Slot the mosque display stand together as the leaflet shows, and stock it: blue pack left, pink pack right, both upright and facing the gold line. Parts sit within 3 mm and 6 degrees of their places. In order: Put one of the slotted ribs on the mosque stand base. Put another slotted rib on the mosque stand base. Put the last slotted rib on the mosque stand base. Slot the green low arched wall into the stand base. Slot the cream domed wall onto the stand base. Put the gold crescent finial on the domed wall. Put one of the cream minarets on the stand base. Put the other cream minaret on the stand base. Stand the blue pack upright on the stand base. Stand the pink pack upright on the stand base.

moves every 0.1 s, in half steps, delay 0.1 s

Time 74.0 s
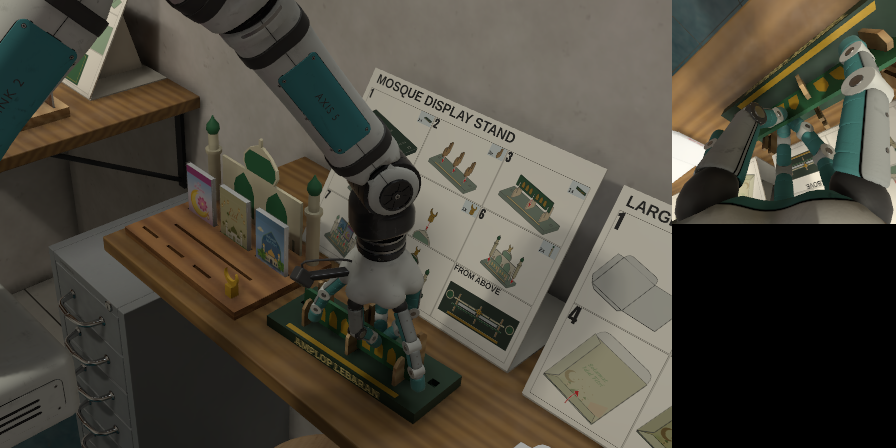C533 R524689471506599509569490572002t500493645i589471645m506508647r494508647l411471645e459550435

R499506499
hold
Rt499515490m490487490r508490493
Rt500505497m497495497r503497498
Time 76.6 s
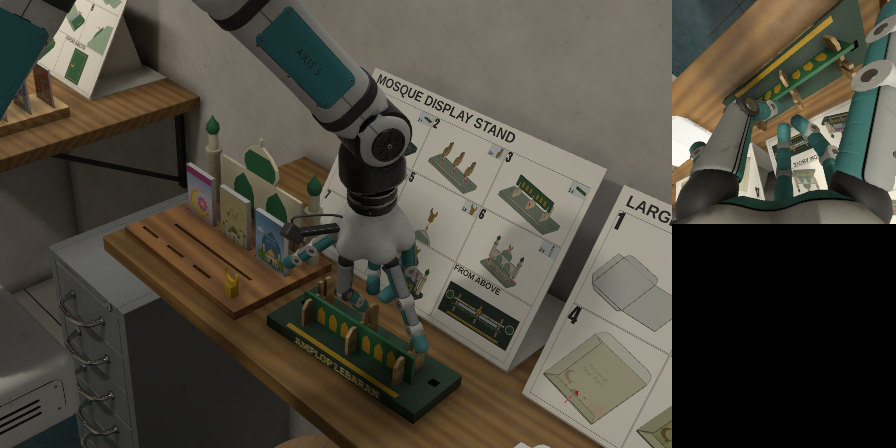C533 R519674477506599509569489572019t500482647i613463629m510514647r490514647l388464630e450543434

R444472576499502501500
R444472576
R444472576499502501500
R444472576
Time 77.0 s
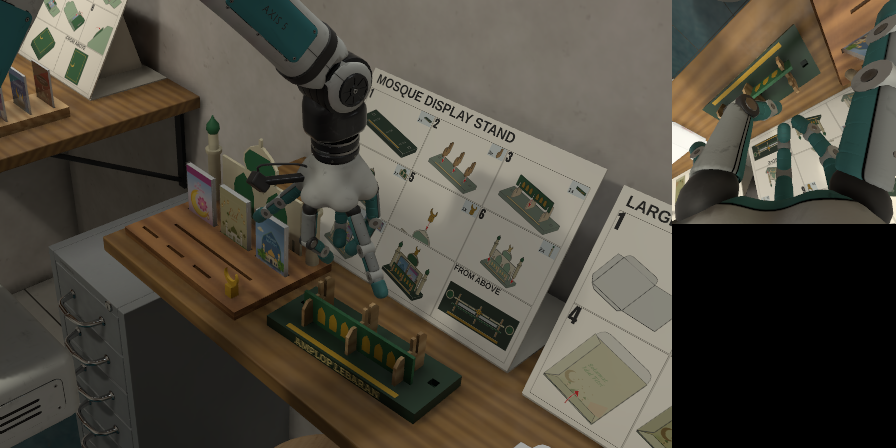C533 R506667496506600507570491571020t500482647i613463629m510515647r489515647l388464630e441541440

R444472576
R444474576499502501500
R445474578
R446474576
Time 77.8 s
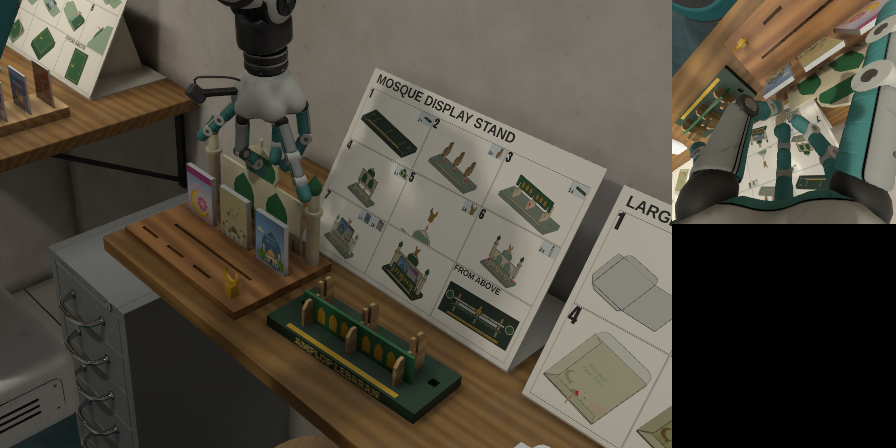C533 R482655532504600505572494569020t500482647i613463629m510515647r489515647l388464630e434545453

R483482578499502501500
R492490567
R498502545
R500510523
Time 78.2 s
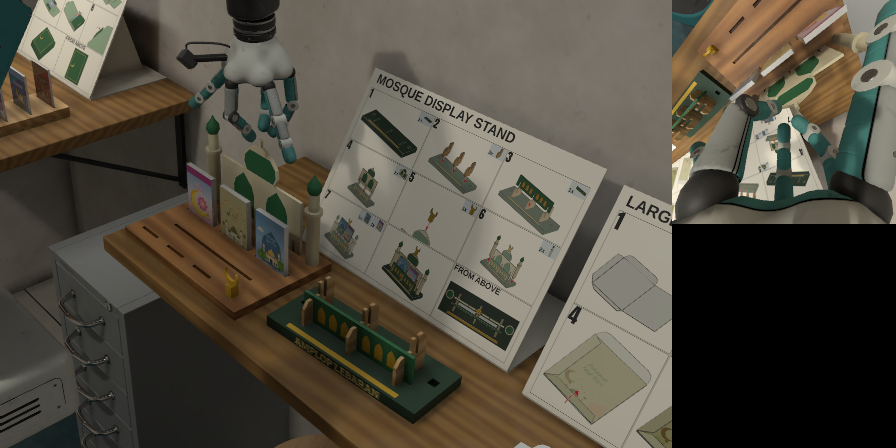C533 R479652547504600503573495568020t500482647i613463629m510515647r489515647l388464630e434550461

R500506506
hold
R500498497
hold
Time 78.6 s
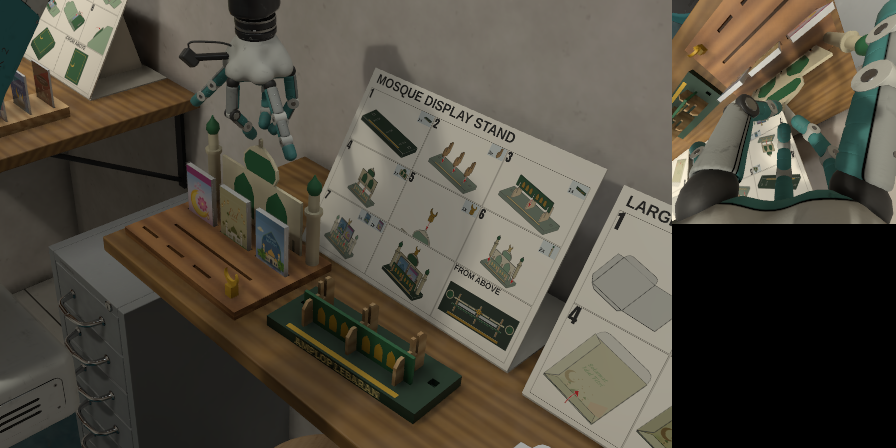C533 R479654551504600504573495569020t500482647i613463629m510515647r489515647l388464630e435553464

hold
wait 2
R501498496
hold
hold
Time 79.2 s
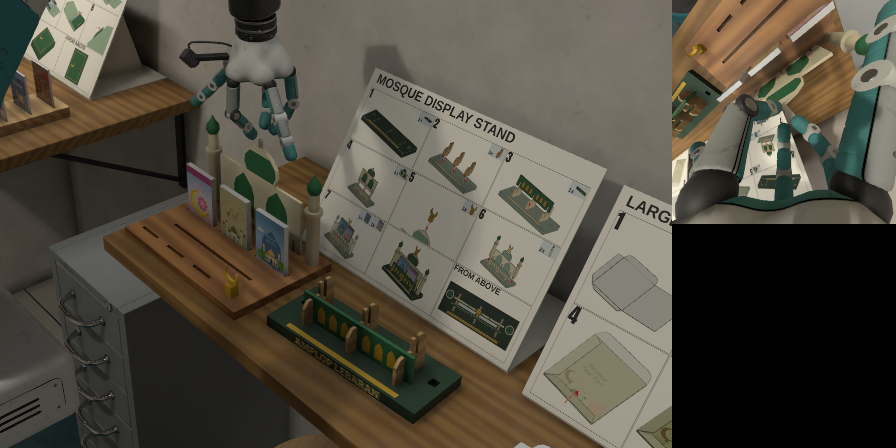C533 R479654551504600504573495569020t500482647i613463629m510515647r489515647l388464630e435553464

hold
R498512496
R498528496
R500546497
R500556497
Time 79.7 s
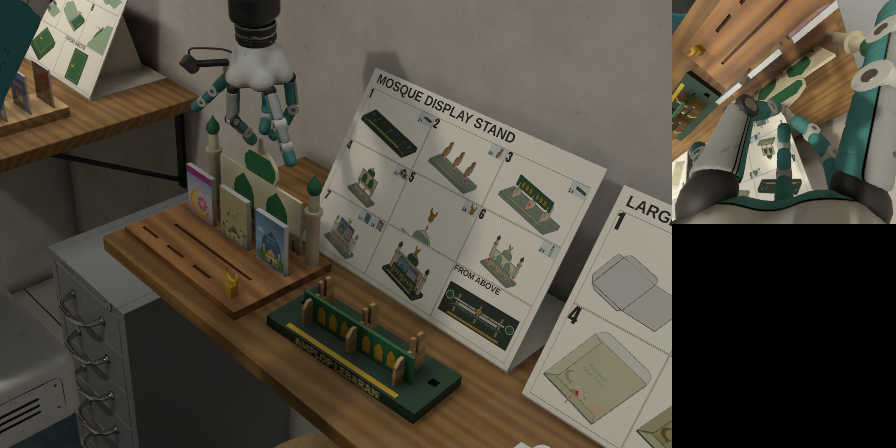C533 R479659551504600504573495569020t500482647i613463629m510515647r489515647l388464630e436554465

R500562497
R500560497
R500550497
R500534497501502499500
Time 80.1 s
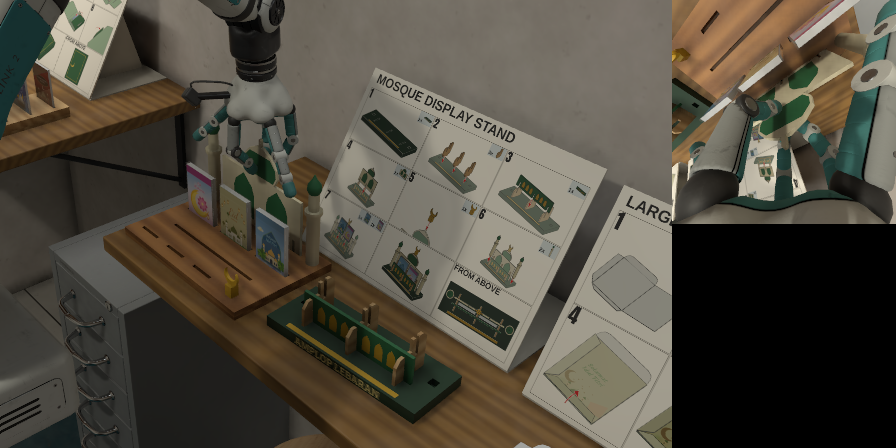C533 R479671551504600503573495569020t500482647i613463629m510515647r489515647l388464630e437558468

R498516496
hold
hold
Rt500502500m499498500r501498500l499499499
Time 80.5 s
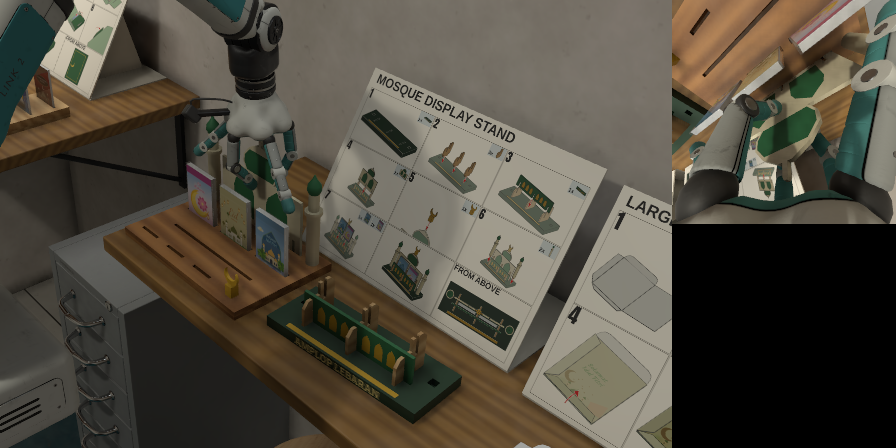C533 R479676551504600504573494568020t500482647i613463629m510515647r489515647l388464630e438560470

Rt500505500m497496500r503496500
Rt500505500m497496500r503495500
Rt500505500m497496500r503495500
Rt500505500m497495500r504495500
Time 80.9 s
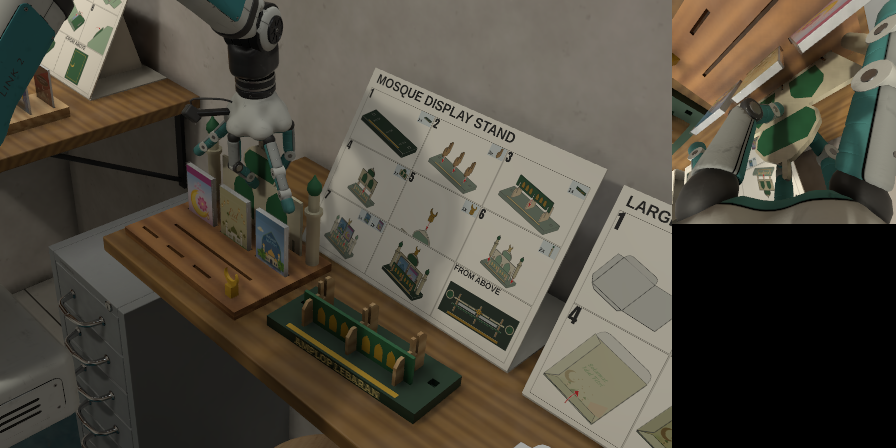C533 R479676551504600504573494568010t500488647i613463629m508511647r492510647l387463629e438560470

Rt500505500m497495500r504495500
Rt500505500m496495500r505494501
Rt500502499m496496500r503496499
Rt500509494i498501501m494493494r506492493l501501501
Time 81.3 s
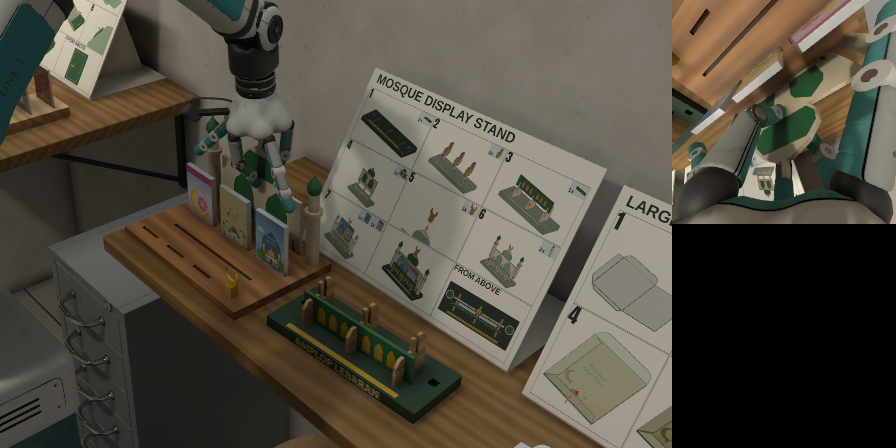C533 R479676551504600504573494568005t500490648i613463629m507508649r494508650l387463629e438560470

Rt500516489i496502504m490488489r510487487l504502504
Rt500520486i493502506m488485486r512485486l507502506
Ri493502505
Rt500518488i494502505m489486488l506502505
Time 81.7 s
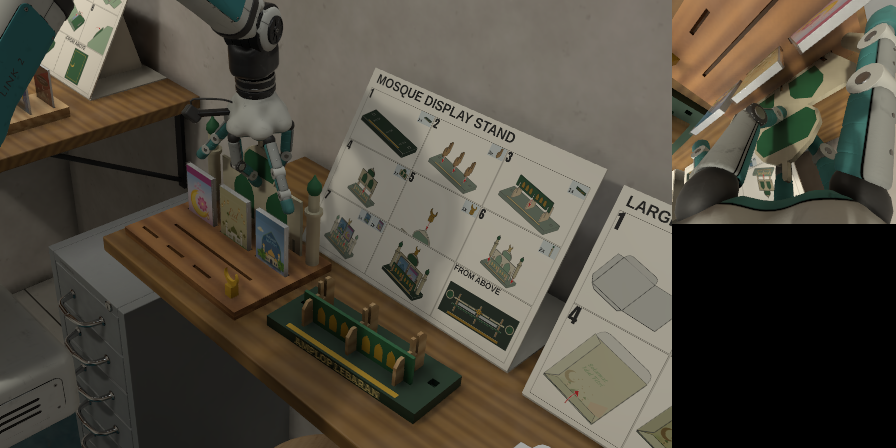C533 R479676551504600504573494568002t500492646i607465635m506507647r494507647l392465634e438560470

Ri494502504l506502505
Ri494502504l506502505
R500496497
R500484497i495502503
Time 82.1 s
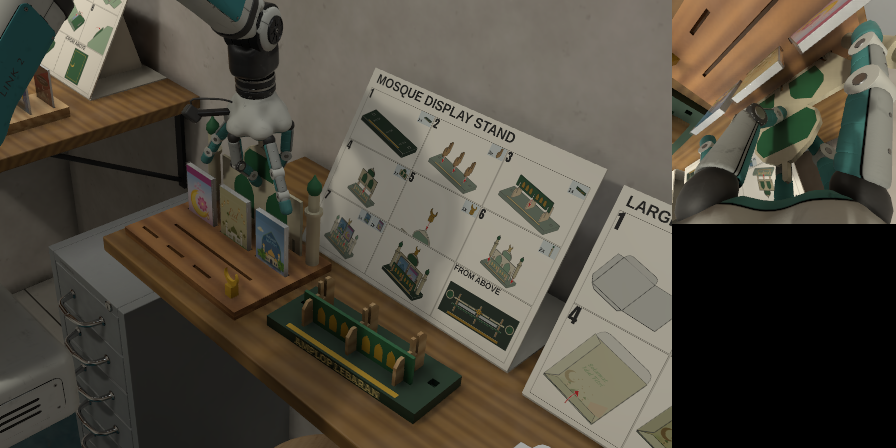C533 R479676551504600504573494568002t500492646i598468641m506507647r494507647l400467640e438560470

R500468497
R500448497i495501502
R500430497
R500418497i496501502
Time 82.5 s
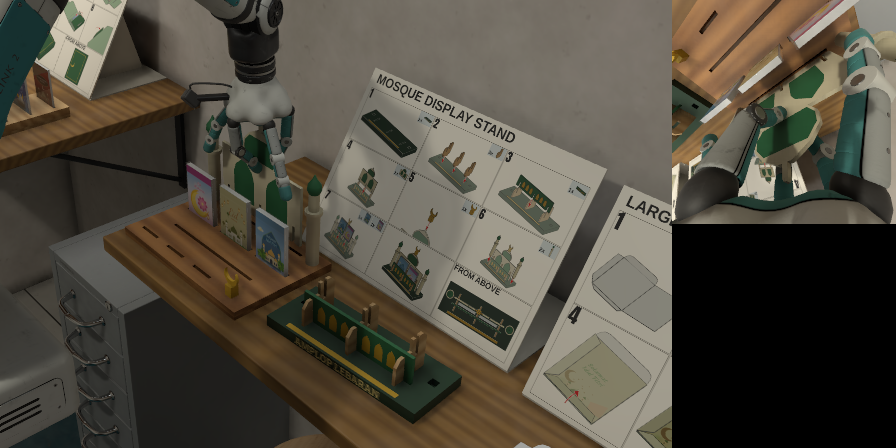C533 R479666551505600504573494568002t500492646i593470643m506508647r494507647l400468640e436556466

R500414497i496501502
R500412497
R501412499
R500414497
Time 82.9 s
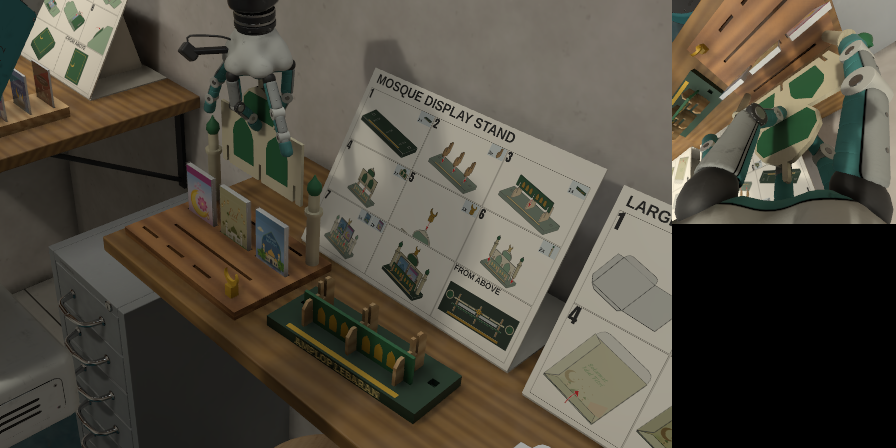C533 R479647551504600504573494568002t500492646i589471645m506508647r494507647l400468640e434550461

R501414496
R500418489
R500428477
R501452459500498500500
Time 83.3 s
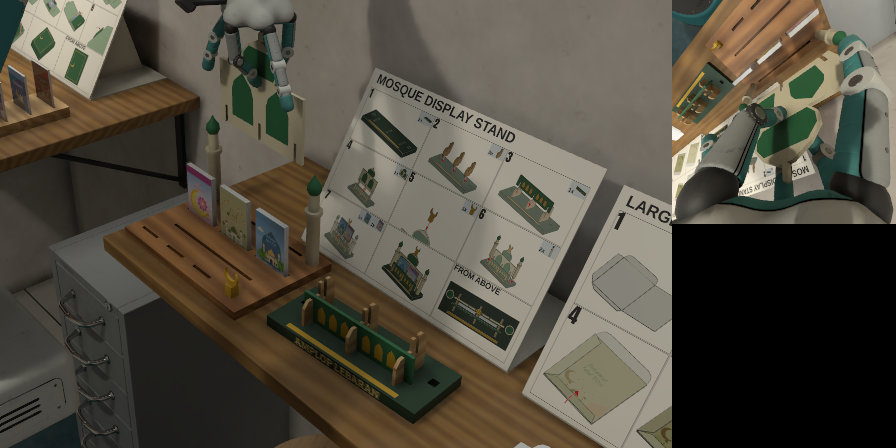C533 R479631549504600504573494568002t500492646i589471645m506507647r494507647l400468640e432547458

R503480442t500518487r511486489
R514506425499498501500
R526520415
R538528411500498500500
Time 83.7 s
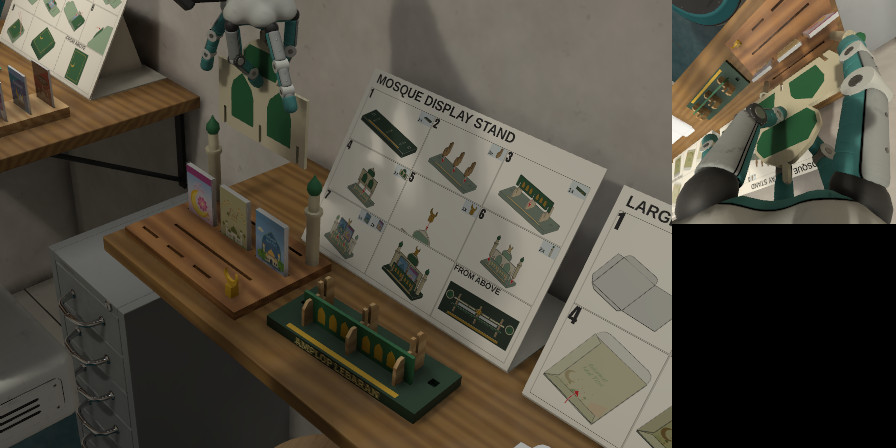C533 R481629536504600504572494569002t500493646i589471645m506508647r494508648l400468640e430541449

R546530414500498500500
R553532418500498500500
R558532420500498500500
R558532420500498500500
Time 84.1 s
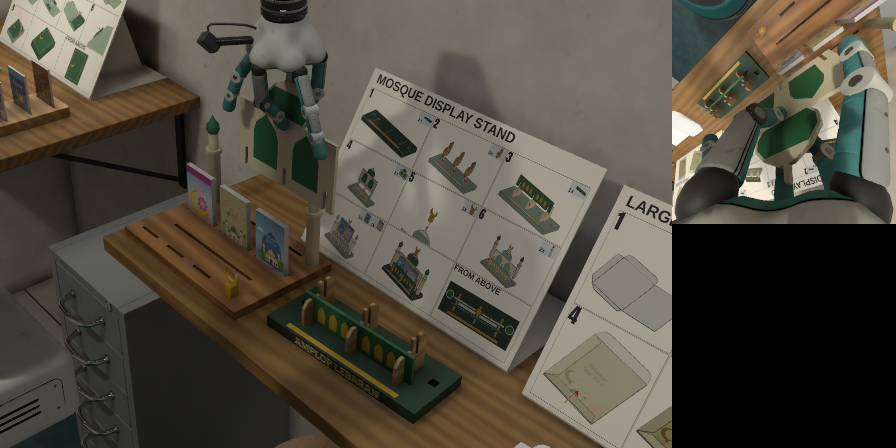C533 R494637516504600505571494570002t500493646i589471645m506508647r494508648l400468640e432537439

R558532422500498500500
R558532422
R559532421497498500500
R559532421
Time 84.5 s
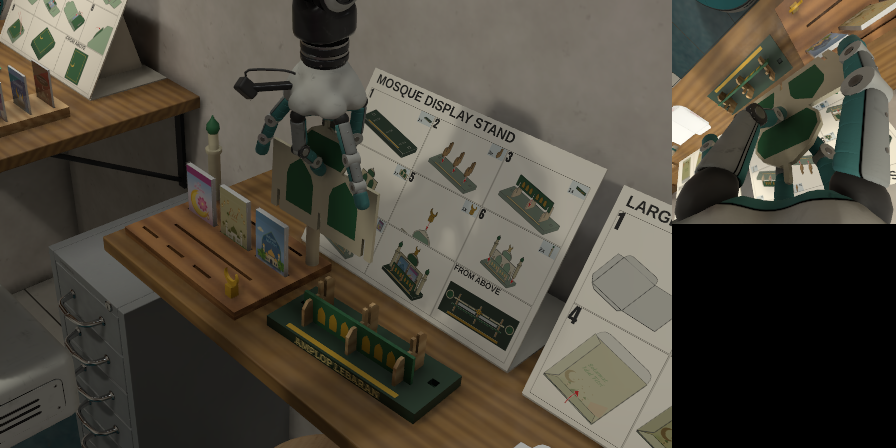C533 R505644501503600505570494571002t500493646i589471645m506508647r494508648l400468640e435537436

R556532424500498500500
R552532431
R543532441500498500500
R529528461
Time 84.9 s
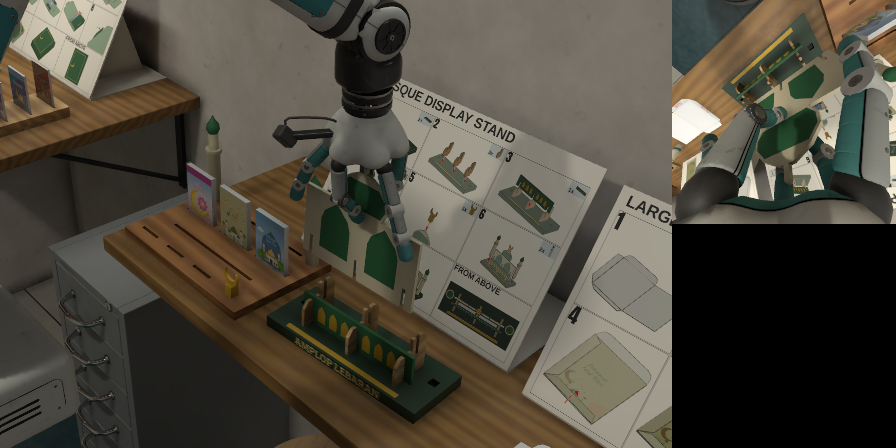C533 R517652486502600505569495572002t500493646i589471645m506508647r494508648l400468640e442539433

R514520480
R504510490
hold
hold
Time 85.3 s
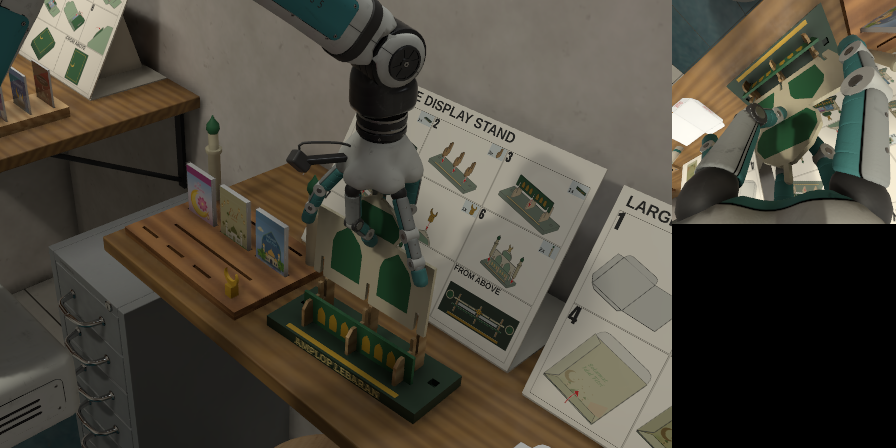C533 R521656482502600504569495573002t500493646i589471645m506508647r494508648l400468640e445540432

hold
hold
R499498499
R497498500
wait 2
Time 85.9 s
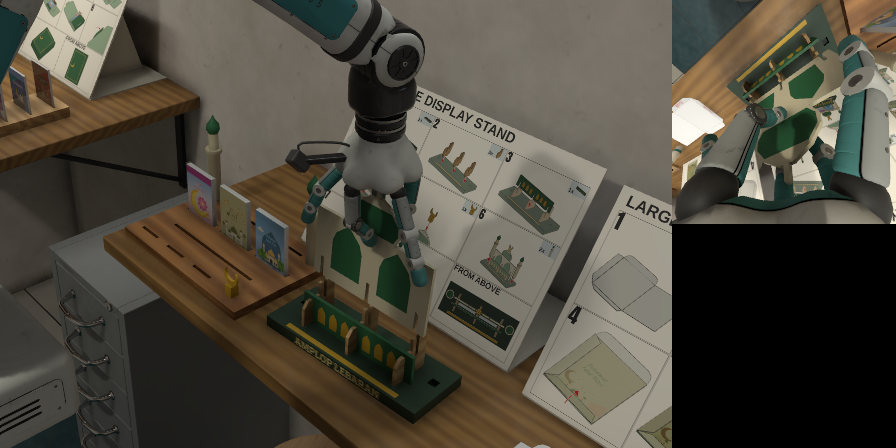C533 R520656482503600504569495573002t500493646i589471645m506508647r494508648l400468640e445540432

hold
R500502497501500499500
R500504497501500496500t500518487r512487489
R497504497503500494500
R497504497
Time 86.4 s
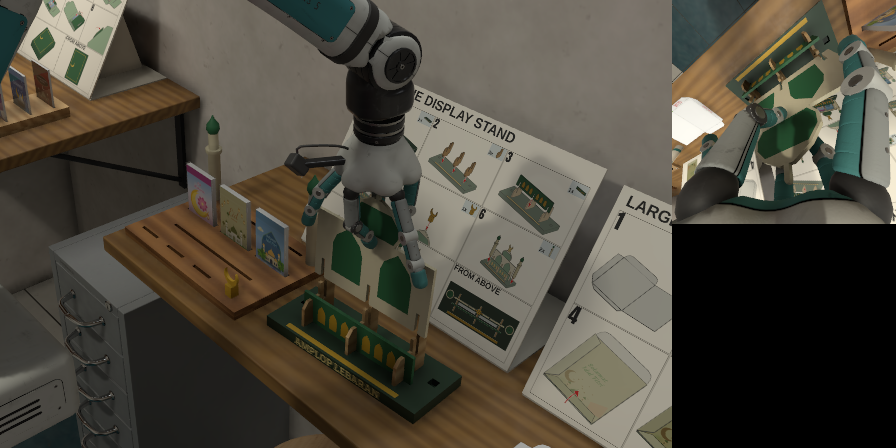C533 R520657482505600505568492572002t500493645i589471645m506508647r494508648l400468640e444540432

R498506496501498499500
R501506499
R499504499
R499504499
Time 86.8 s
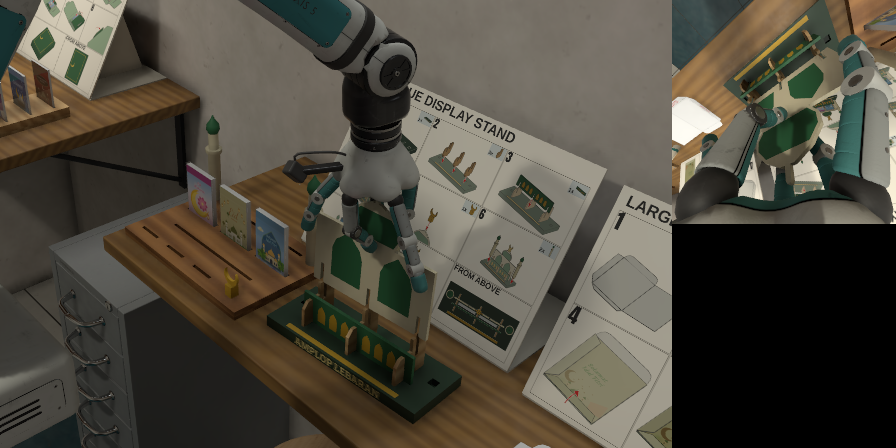C533 R520658482506600506568492573002t500493645i589471645m506508647r494508648l400468640e445540432

R500514497
R500524497
R499528499
R499526499
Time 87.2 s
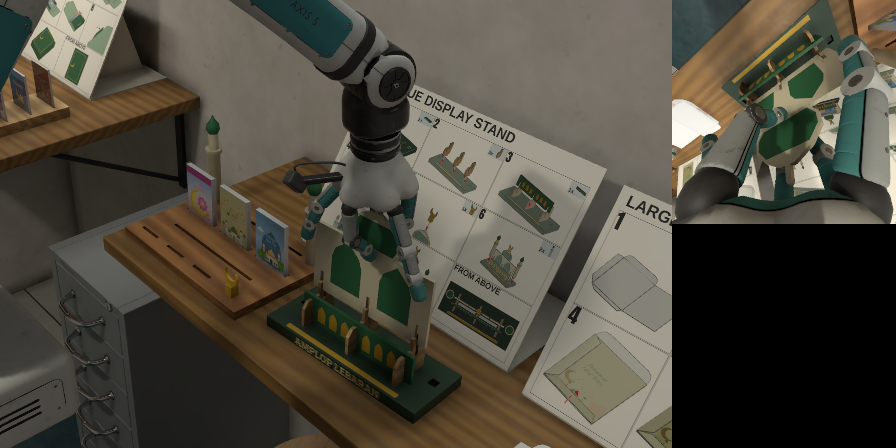C533 R521662482506600506568492573002t500493645i589471645m506508647r494508648l400468640e446541433

R499518499
R500510497
R498506496
R497504497
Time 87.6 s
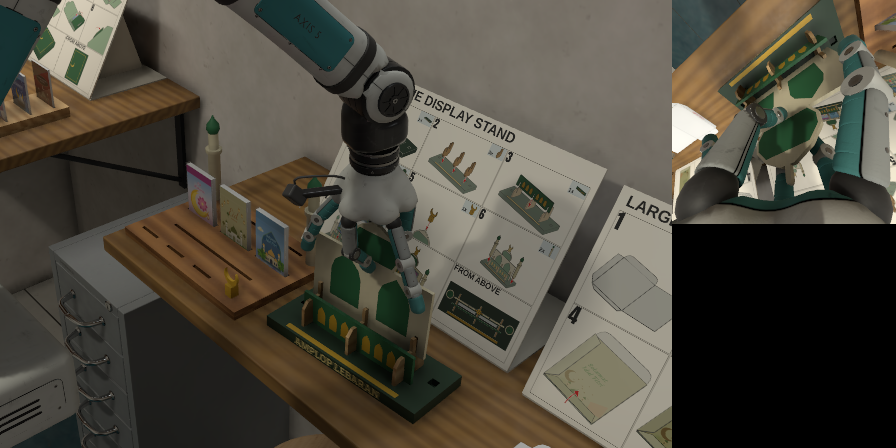C533 R521666482506600506568492573002t500493645i589471645m506508647r494508648l400468640e448542434

R499502499
hold
hold
hold
R498500496503502497500
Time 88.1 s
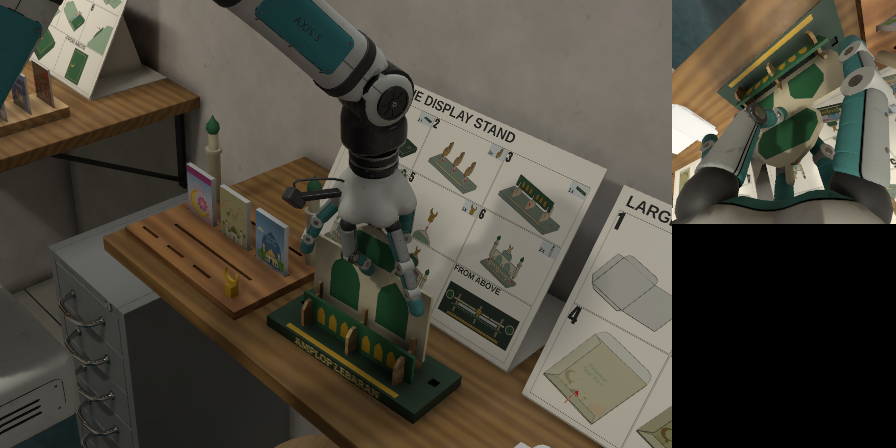C533 R520667482506600506568492573002t500493645i589471645m506508647r494508648l400468640e448543435

R497504494504502496500
R497510497
R499518499
R499522499
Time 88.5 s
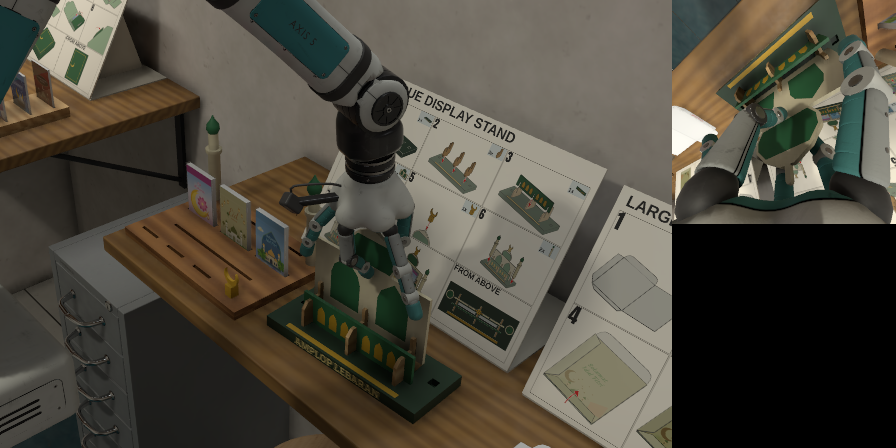C533 R520669481508599508568489572002t500493645i589471645m506508647r494508648l400468640e448542434

R500520497
R500514497
R500508497
hold
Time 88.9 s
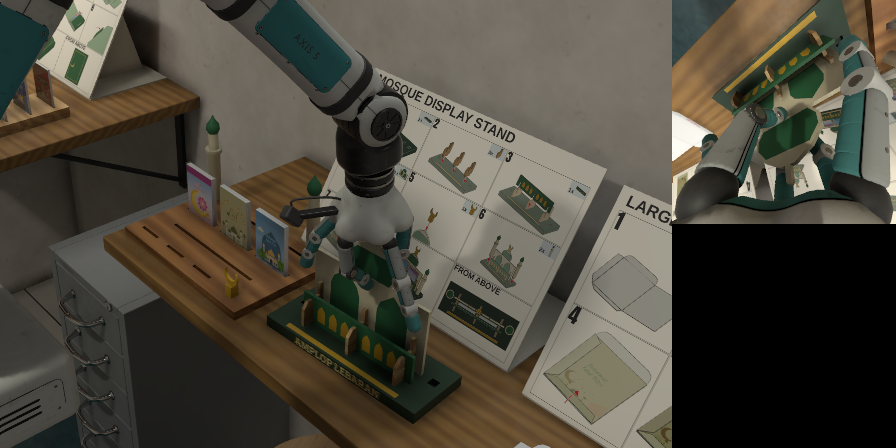C533 R520674482508599508568489572002t500493645i589471645m506508647r494508648l400468640e450544436

R497500497t500514491m491489492r509490493
Rt500505497m497496497r503496497
R499500499t500499500m501500500r500500499
Rr500500499
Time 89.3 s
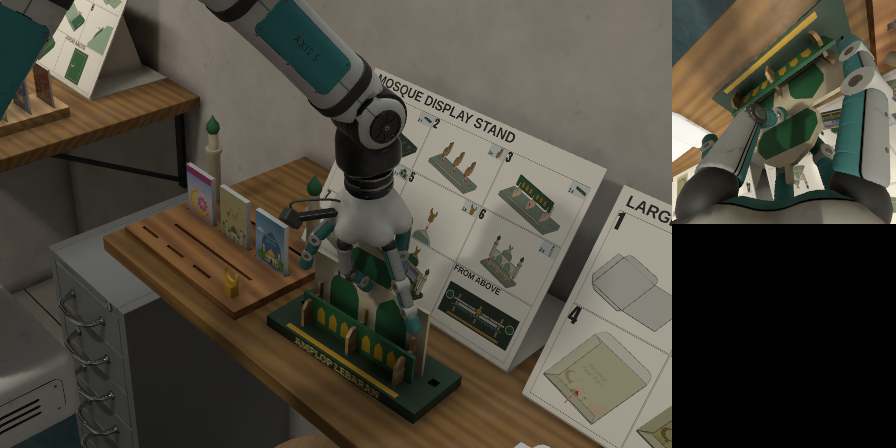C533 R520674481508599508568489572003t500493645i589471645m506509647r494509648l400468640e450544436

Rt500499500m500500499r500500499
Rm500501500r500501500
Rt500498499m501502499r499502500
Rt500493500i508498496m503504500r496505500l496499497
Rt500491500i515495491m503504499r496505499l493498495
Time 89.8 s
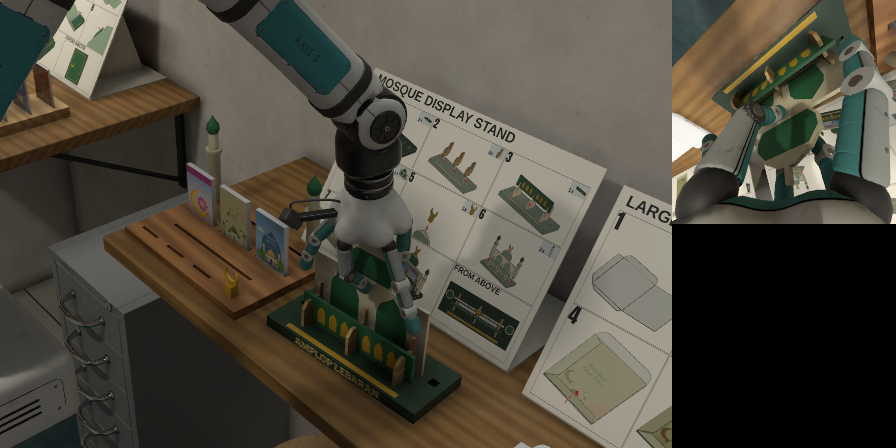C533 R520674482508599508568489572009t500490645i589471645m508511647r492511648l400468640e450544436

Rt500494501i516495490r497503499l493498494
Ri514496490l493498494
Ri510497492l493498494
Ri507498494l494498495
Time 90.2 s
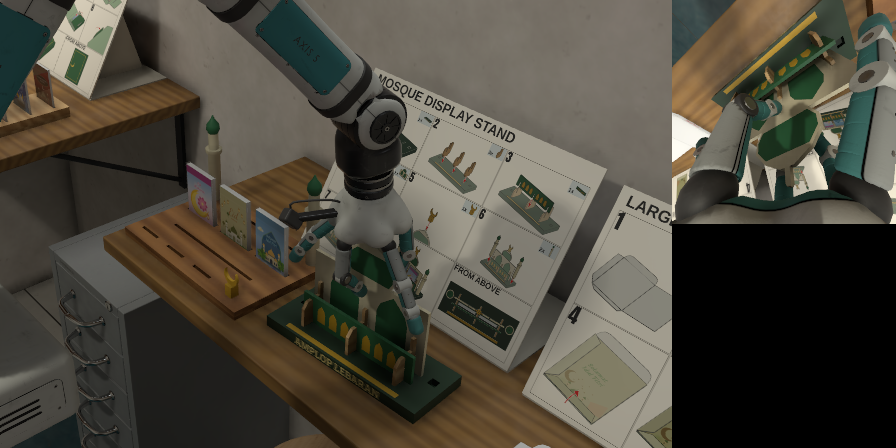C533 R520674482508599508568489572020t500482646i605466635m510514646r489515647l394466635e450544436

hold
hold
R500486497
R500470497
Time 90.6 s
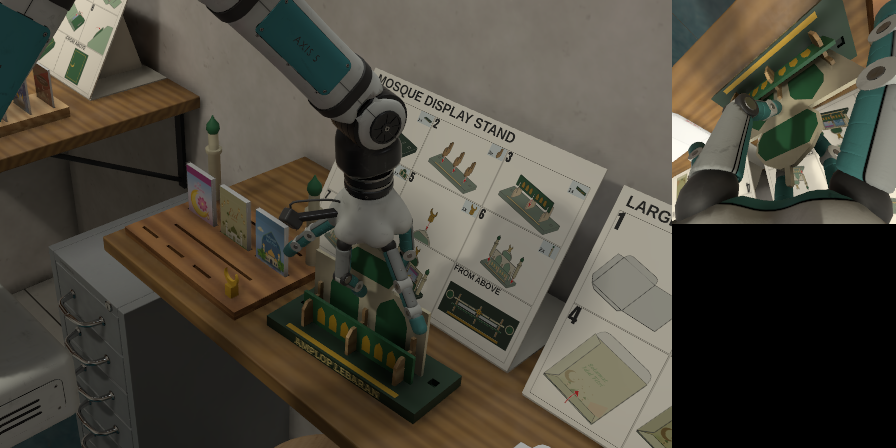C533 R520674482508599508568489572020t500482646i612464630m511514646r489515647l387464630e450544435

R499448499
R499430499
R499420499
R497420497
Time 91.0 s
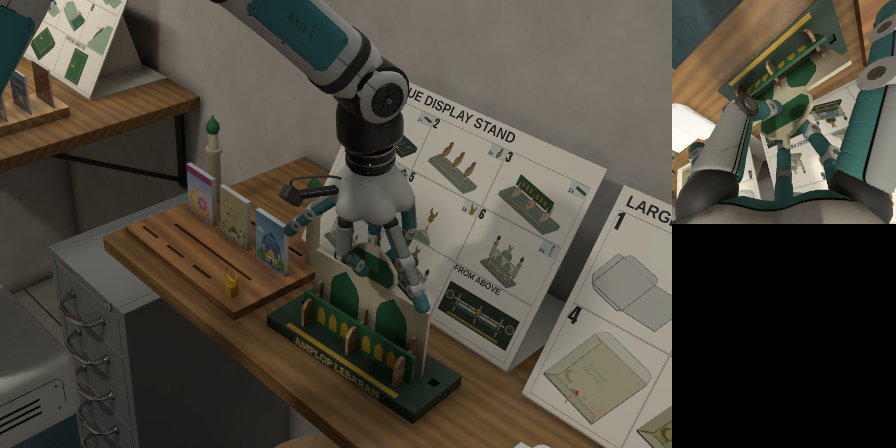C533 R520661481508599508568489572020t500482646i612464630m511514646r489515647l387464630e444539432

R489432503
R479452510500502500500
R464482518
R450512524499502501500
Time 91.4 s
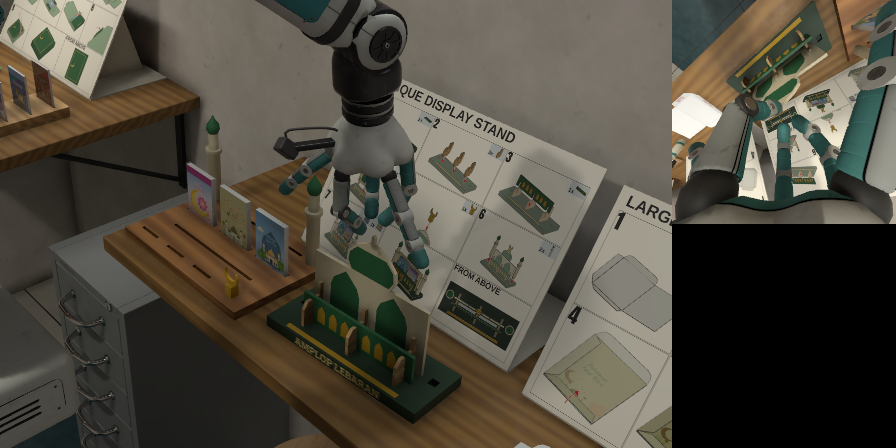C533 R518649483508599508569489572020t500482646i612464630m511514646r489515647l387464630e438536429

R438536530
R431550534500502503500
R426554534500502503500
R426554534499502501500
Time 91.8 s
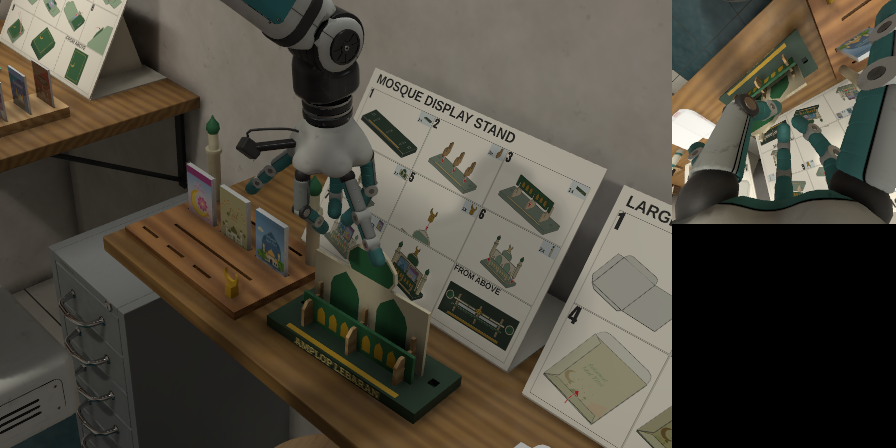C533 R505656490507600507570490571020t500482646i612464630m511514646r489515647l387464630e435536432

R426554534499504501500
R424556536
R424556536501502501500
R429554534500502503500
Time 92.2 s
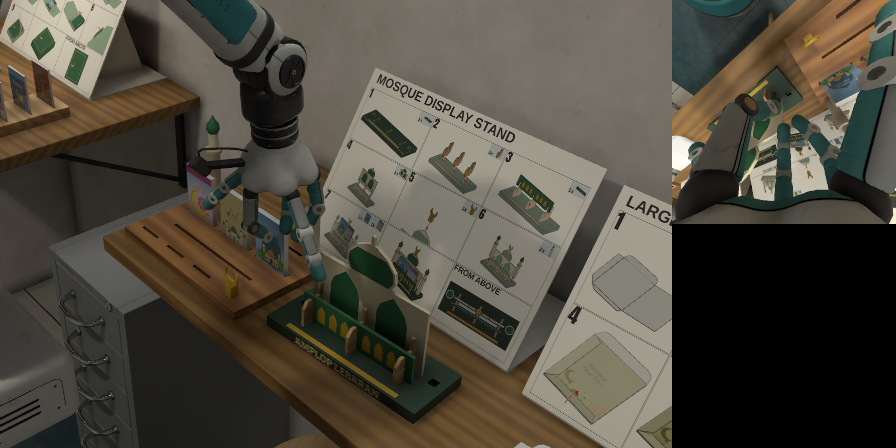C533 R486670499506600505572492569020t500482646i612464630m511514646r489515647l387464630e433538440

R436552530500502503500
R447548524
R466538515501502501500
R483526506
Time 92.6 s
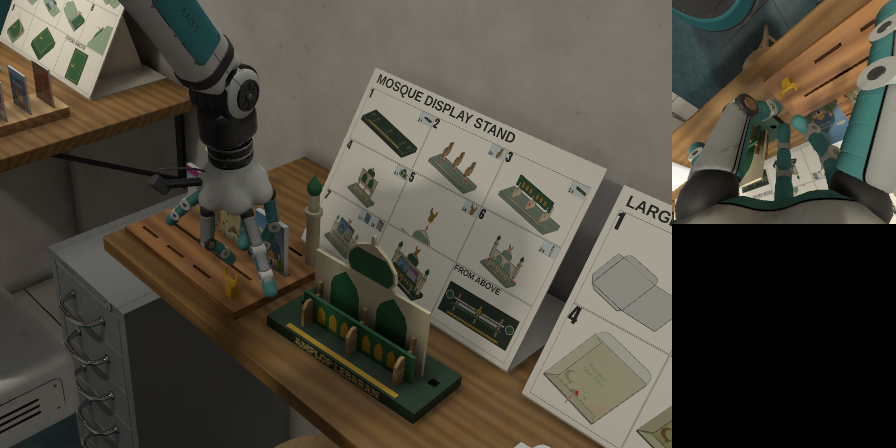C533 R473682505506600505573493568020t500482646i612464630m511514646r489515647l388464630e433542448

R494512500
hold
R500498497
hold
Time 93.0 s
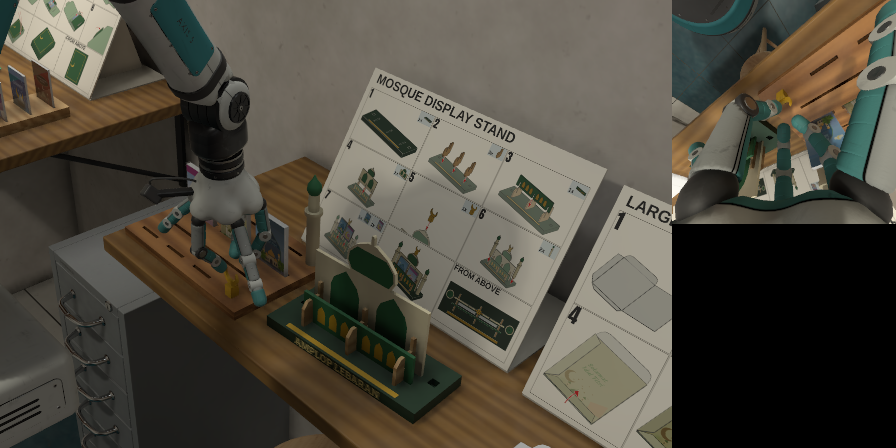C533 R472684506505600505573493568020t500482646i612464630m511514646r489515647l387464630e434542449

R500500497
R500506497
R500516497
R500526497
R500532497
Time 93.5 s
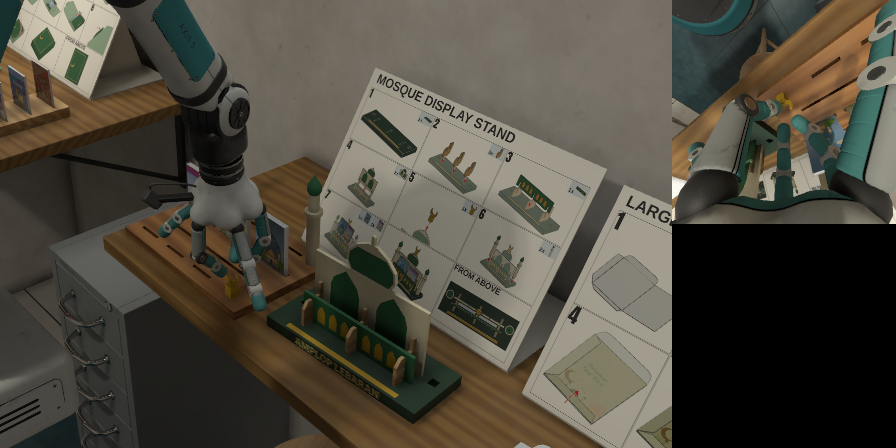C533 R472687506505600505573493568020t500482646i612464630m511514646r489515647l387464630e435543450

R498528496
R498520496
R500510497
hold
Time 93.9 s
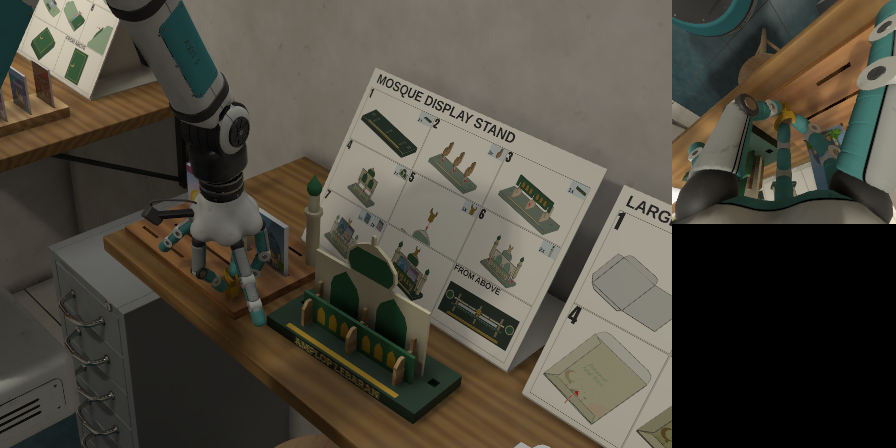C533 R472693506505600505573493568020t500482646i612464630m511514646r489515647l388464630e437546454

hold
Rt500501500m499499500r501499500
Rt500504500m497496500r503496500
Rt500504500
Rt500505500m497496500r503496500
Rt500504500m497496500r503496500
